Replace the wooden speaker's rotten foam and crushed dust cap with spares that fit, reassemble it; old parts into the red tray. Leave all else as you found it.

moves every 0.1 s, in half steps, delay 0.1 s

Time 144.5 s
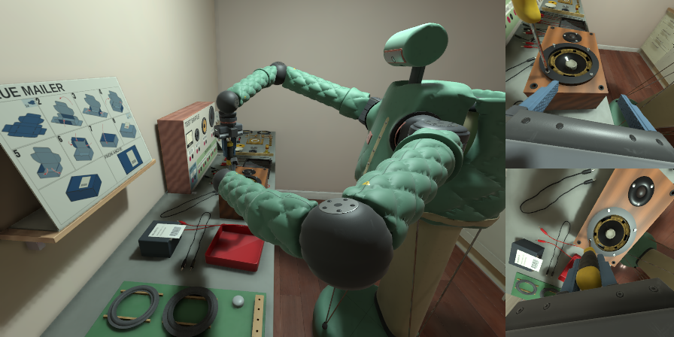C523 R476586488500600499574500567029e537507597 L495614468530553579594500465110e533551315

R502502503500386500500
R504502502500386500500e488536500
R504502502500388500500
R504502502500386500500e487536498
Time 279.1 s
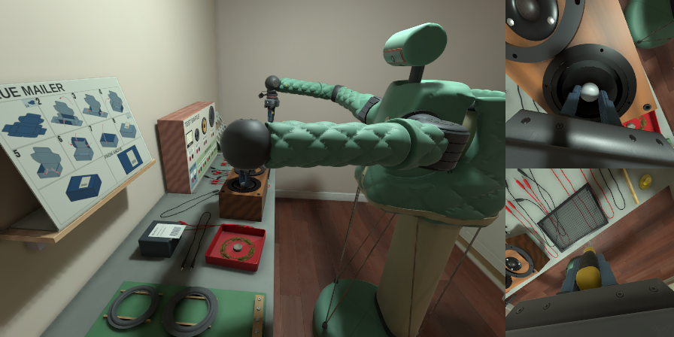C523 R529577621500600499547501588029e646540666 L491627499500600500560500420034e499538377

hold
L502500496500502500510
L501498497500500500506
hold
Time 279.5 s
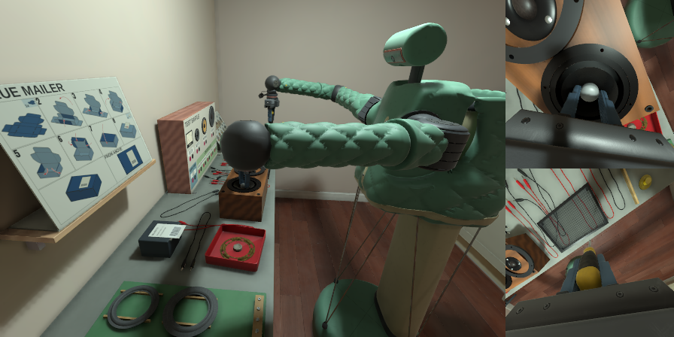C523 R529577621500600499547501588029e646540666 L491628499500600500560500420044e499539377

L502498499
hold
hold
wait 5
L502484496
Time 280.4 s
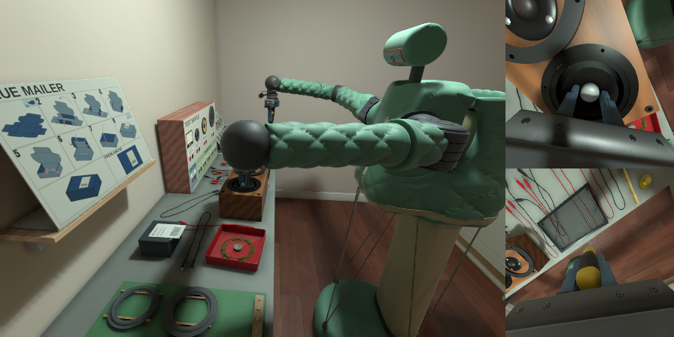C523 R529577621500600499547501588029e646540666 L491628499500600499560500420040e499539378

L501472495500500500519
L493464481500498500500
L486464462500494500500
L473474435500490500500
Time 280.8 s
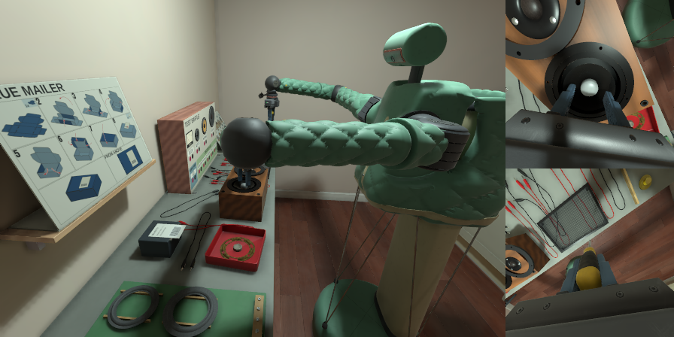C523 R529577621500600499547501588029e646540665 L489622497500600499561499421059e500536373

L461488411500486500500
L454498399500484500500e527502424
L455500397501484502500e531500426
L456498398500484500500e531504431
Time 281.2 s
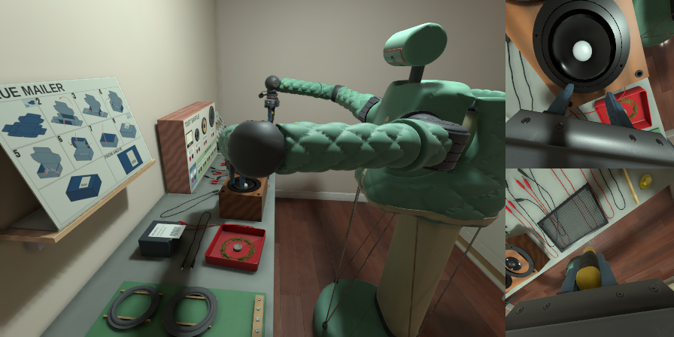C523 R529577620500600499547501588029e646540665 L481620478500600500569500427059e507535355

L457496404500484500500e529512439
L455496404500484500500e532508437
L457502400500484500500e532508444
L457504400500484500500e533508446
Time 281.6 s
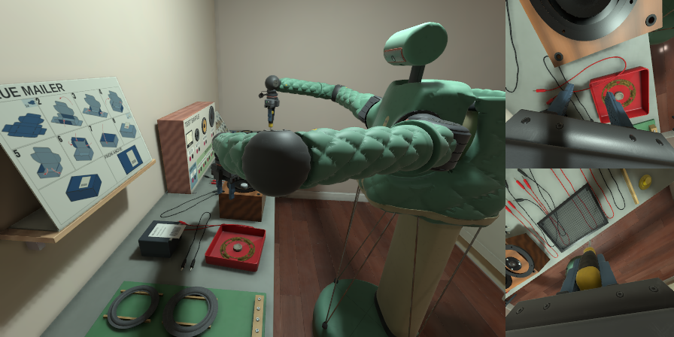C523 R529577621500600499547501588029e647540666 L471621456500600500577500436059e515536339

L457504400500486500500
L458508402500486500500
L455512401498486501500
L457516404498488501500e525514467
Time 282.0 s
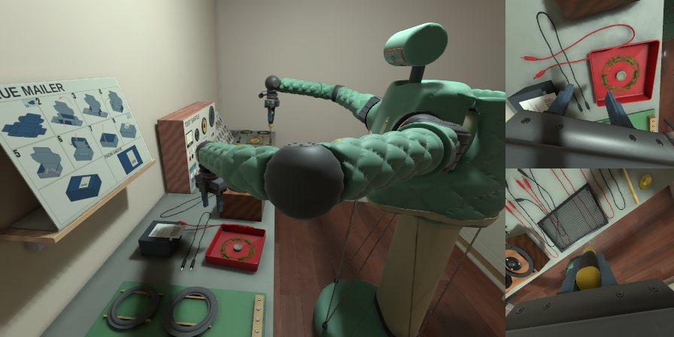C523 R529577620500600499547501588029e647540666 L461622435500600500584500445059e524538326

L458520402500488500500e524514470
L457520404501488502500e521516473
L457522404501488502500e519518477
L459520403500488500500e517516481
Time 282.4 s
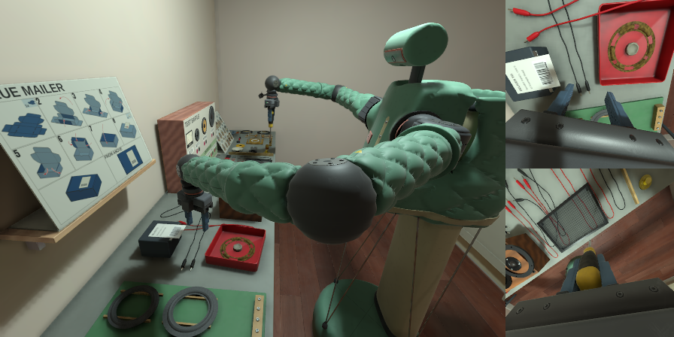C523 R529577621500600499547501588029e647540666 L452627416500600500588500453059e529540320

L459522403498488501500e514512485
L458520406498488501500
L457520404500488500500
L457522404501488502500
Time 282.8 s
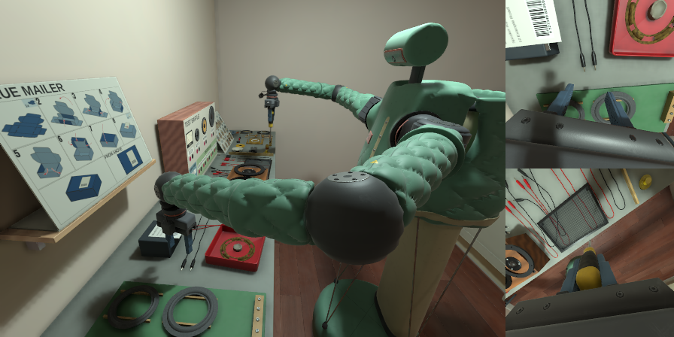C523 R529577621500600499547501588029e647540666 L442632395500600500592500461059e534543314

L457524404501488502500
L455524408500488500500e492516507
L448528417498488501500e479514519
L440536445498492501500e461520540
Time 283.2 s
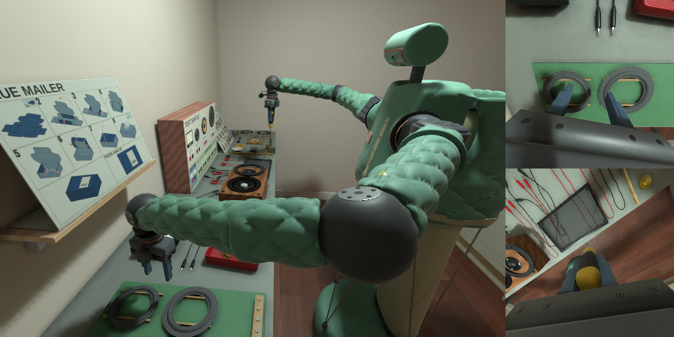C523 R529577620500600499547501588029e647540666 L430638372500600501596500471059e536547312

L436540475
L449530496
L469518502
L488506503
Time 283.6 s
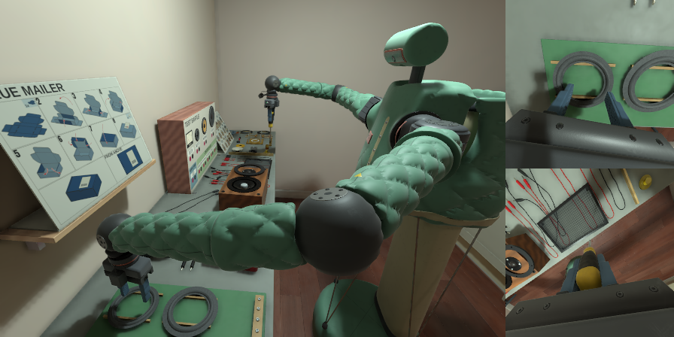C523 R529577620500600499547501588029e646540666 L418646367501600500596500473059e529551319

hold
hold
L502498499
hold
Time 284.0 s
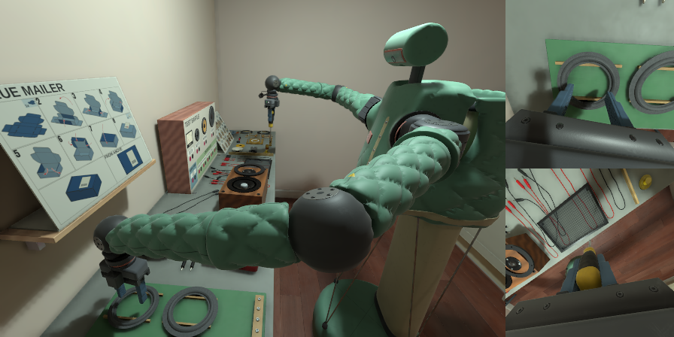C523 R529577620500600499547501588029e647540666 L417647367500600500596500473059e529551320

hold
L500508500
L500518500
L500526500
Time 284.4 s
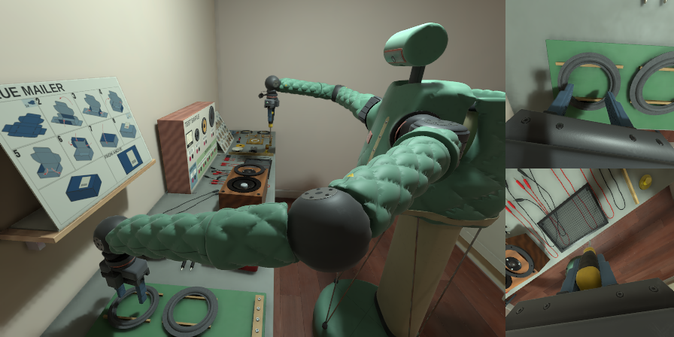C523 R529577621500600499547501588029e647540666 L417648367500600500596500473059e528551320

L500528500
L500524500
L502518499500500500511
L502510499
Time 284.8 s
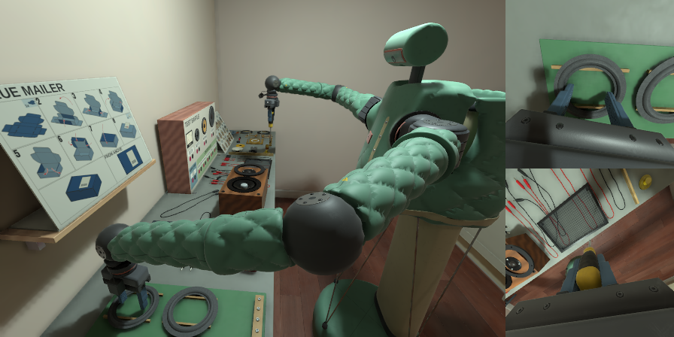C523 R529577620500600499547501588029e647540666 L417654367500600500596500473059e527554322

hold
hold
hold
hold
hold
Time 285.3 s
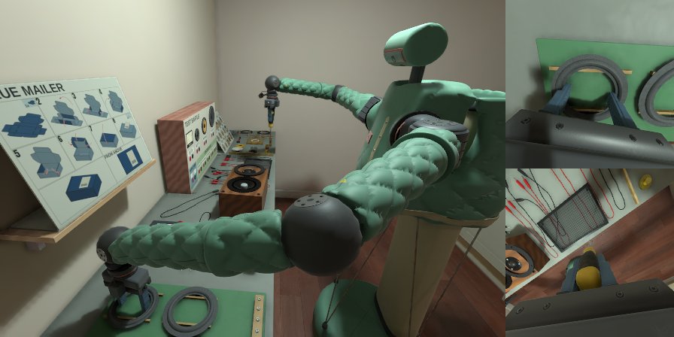C523 R529577621500600499547501588029e647540666 L416656367500600500596500473067e527555322

hold
L503494498
L503486498
L508476498
L525462495
L545450494
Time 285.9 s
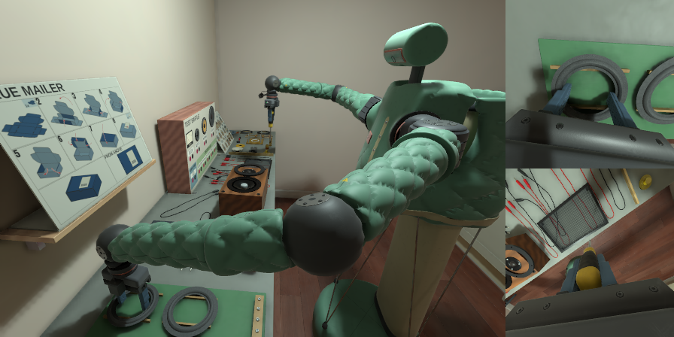C523 R529577620500600499547501588029e647540666 L417653367500600500596500473067e528554321

L568442504500504500500e531470463
L578442521500508500500
L570452552500516500500
L558462578502524499500
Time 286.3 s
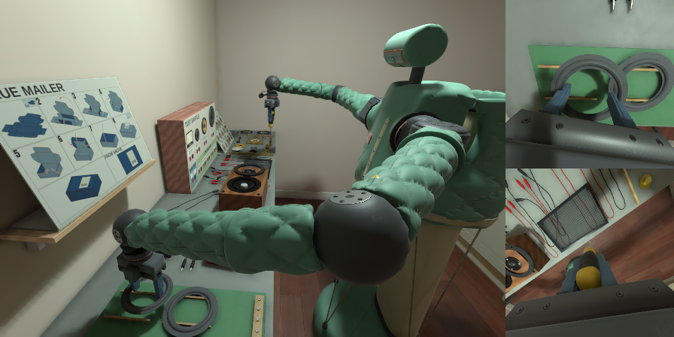C523 R529577620500600499547501588029e647541666 L432640370499600500595501469067e538546310

L551468593502526499500
L549468594500526500500e479488519
L551468593499526498500e475484524
L552466592501526497500e471484529
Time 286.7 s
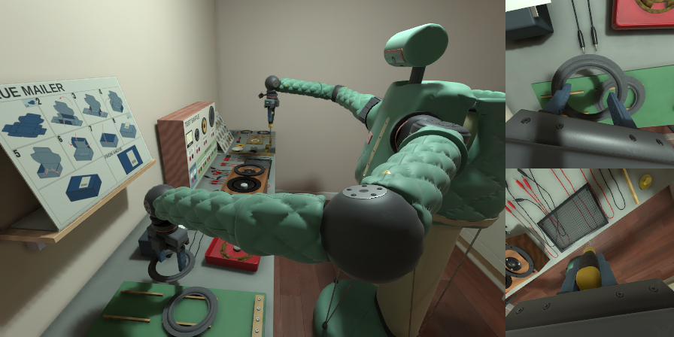C523 R529577621500600499547501588029e646540666 L442634388499600500588501453067e538544311

L552468592502526499500e472490528
L550464592501528502500e468492533
L551466593500528500500e466486537
L549470590501526497500
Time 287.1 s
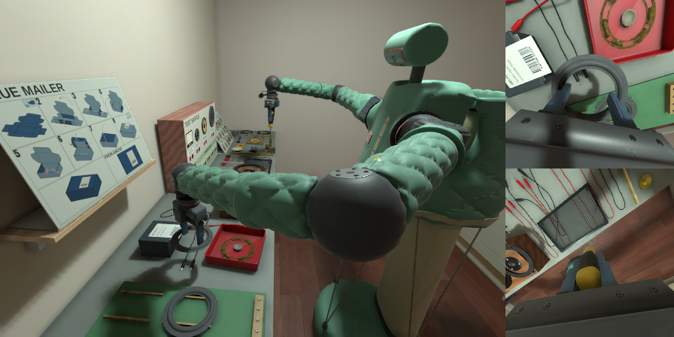C523 R529577621500600499547501588029e647540666 L454626411499600500575501434067e532539317

L550470596502524499500
L547472595502520499500
L548480597500516500500e454490555
L545486596500510500500e450492565
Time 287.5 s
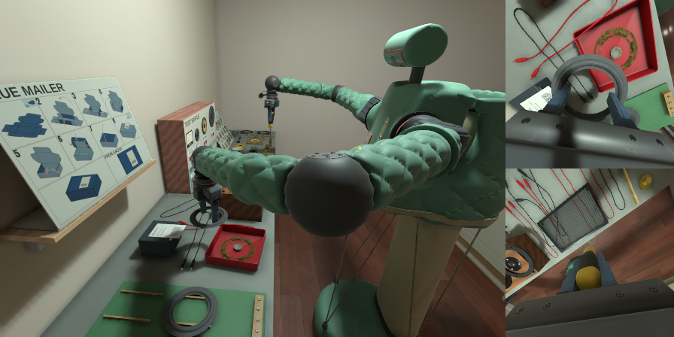C523 R529577621500600499547501588029e646540666 L464621433500600500563500422067e524537326

L545492599500506500500e448496570
L542498598e449500574
L540498602e449500579
L540498599e451502582
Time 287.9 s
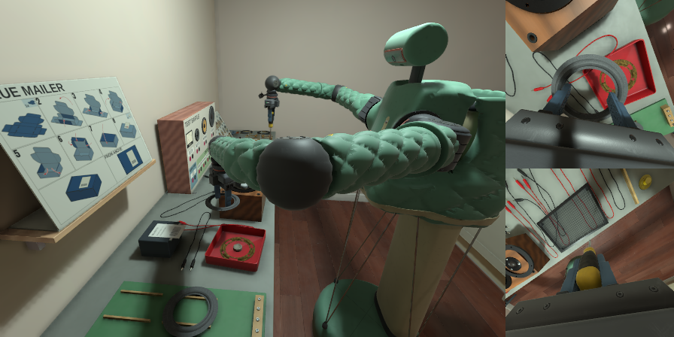C523 R529577621500600499547501588029e646540665 L474620455500600499560500420067e514535341

L542498598e453502586
L541498601e455500589
L542500603
L539498598
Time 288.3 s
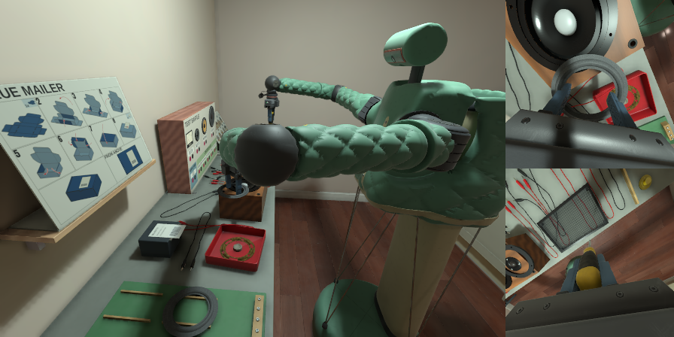C523 R529577621500600499547501588029e646540665 L482620478500600500560500420067e505535360

L538498591
L534500580e472508586
L524506556e480510561
L513512525e489516532
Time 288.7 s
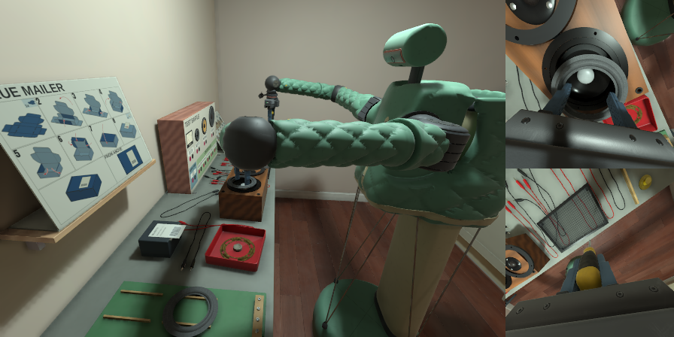C523 R529577621500600499547501588029e646540665 L489621496500600499560500420067e500535373

L506510506e494514517
Le496508514
hold
hold
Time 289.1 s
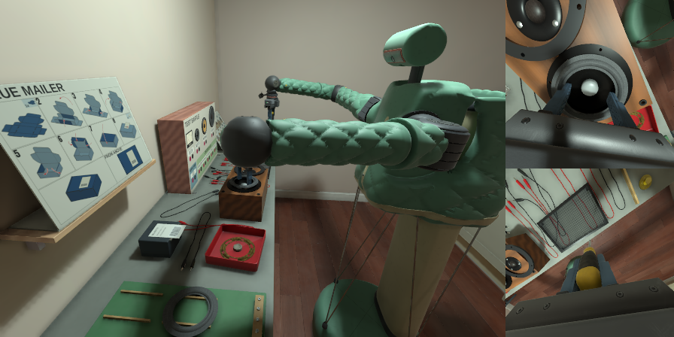C523 R529577620500600499547501588029e646540665 L491623499500600500560500420067e499536377

hold
hold
hold
L501496495
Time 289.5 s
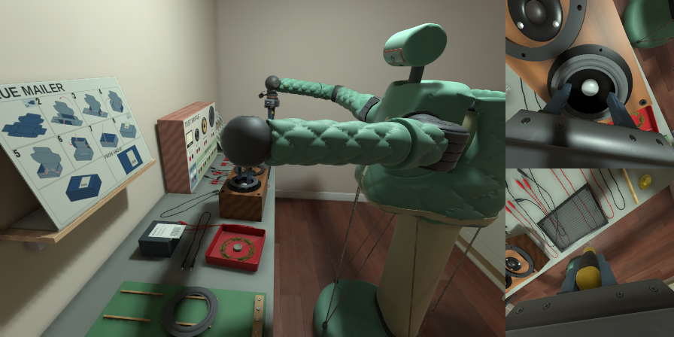C523 R529577621500600499547501588029e646540665 L491623499500600500560500420067e499536377

hold
hold
hold
L502498499
L502502499
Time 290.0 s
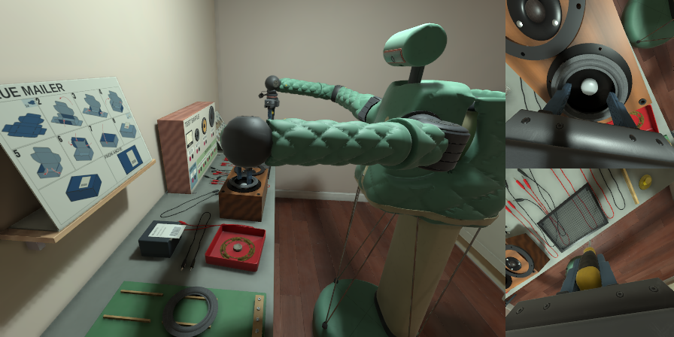C523 R529577621500600499547501588029e646540666 L491623499500600500560500420067e499536376

L503506498
L503508498
L502510499
L501510497
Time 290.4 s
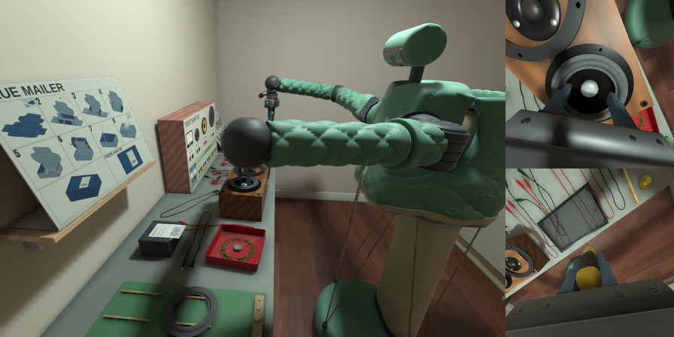C523 R529577621500600499547501588029e646540666 L491625499500600500560500420067e499537377

L502508496
L502508496
hold
L502502499500500500490
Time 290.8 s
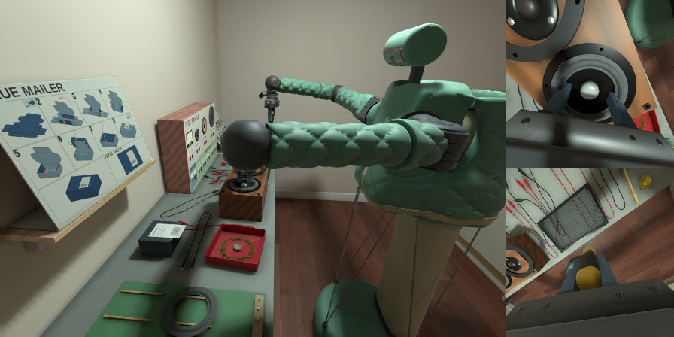C523 R529577621500600499547501588029e646540665 L491626499500600500560500420067e499538377

L502498499
hold
hold
L502496496
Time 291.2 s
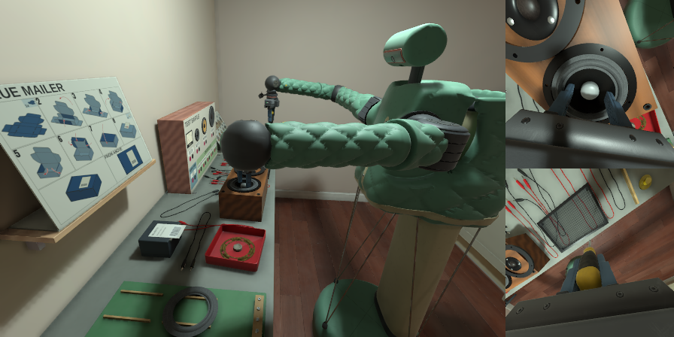C523 R529577621500600499547501588029e646540665 L490626499500600500560500420057e499539377

hold
hold
hold
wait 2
L502486499
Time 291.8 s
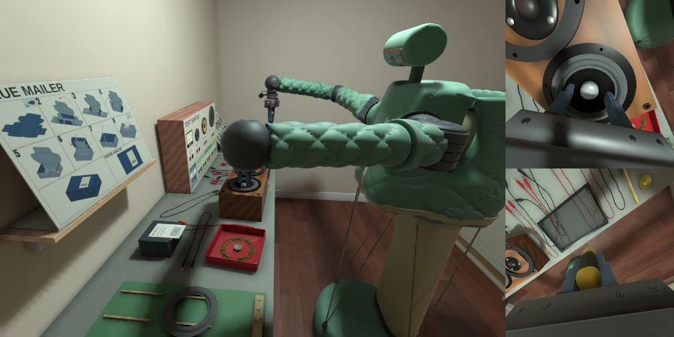C523 R529577621500600499547501588029e646540666 L491626499500600500560500420057e499538377

L503474501500500500473
L511464510500496500500
L520464523500490500500
L537474550503480501500
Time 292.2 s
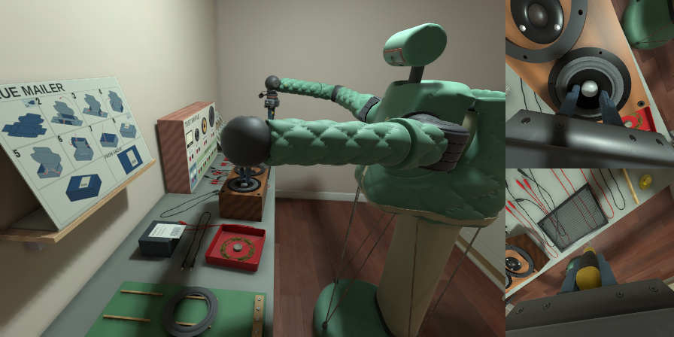C523 R529577621500600499547501588029e646540665 L493620502500600500562500422030e498535379

L550488573503470501500
L558496582502468499500e484502591
L560496585502466499500
L554496575502470499500
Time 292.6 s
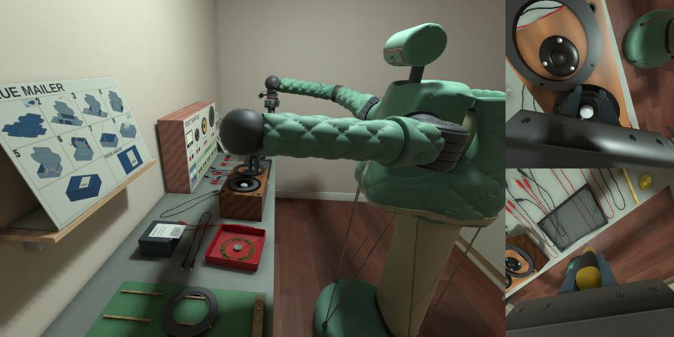C523 R529577621500600499547501588029e646540665 L503619517500600501577500436030e496535391

L550496565502474499500
L536494546503480501500
L522496526503488501500
L511498510
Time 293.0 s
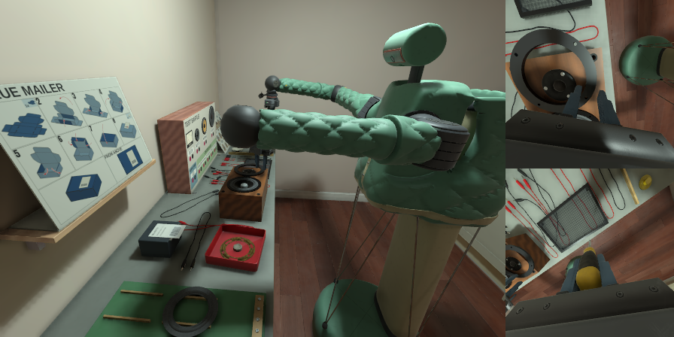C523 R529577621500600499547501588029e646540665 L512619531500600502588501452030e495535407

L503498501500498500500
hold
hold
L501508497498500501500
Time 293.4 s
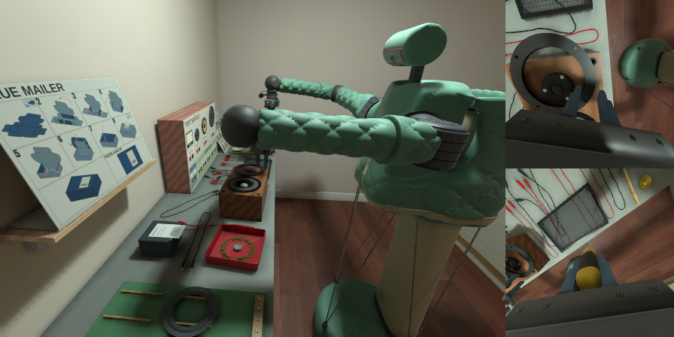C523 R529577621500600499547501588029e646540665 L512619531500600502588501452030e495535408

L501518497
L502522496496500500500
L501520495496500500500
L501512497
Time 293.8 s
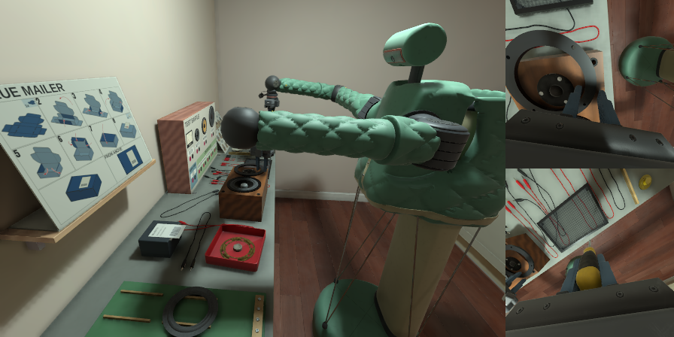C523 R529577621500600499547501588029e646540665 L512623531500600499588500452030e495537409

hold
hold
L502496496500500500470
hold
hold
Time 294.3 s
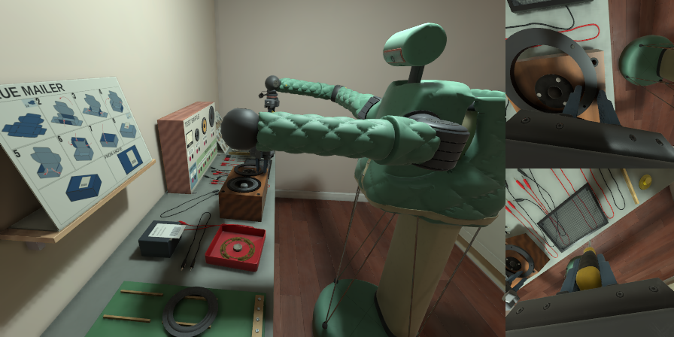C523 R529577621500600499547501588029e646540665 L512624531500600499588499452021e495538410

hold
L502496499
L502486499
L501474495
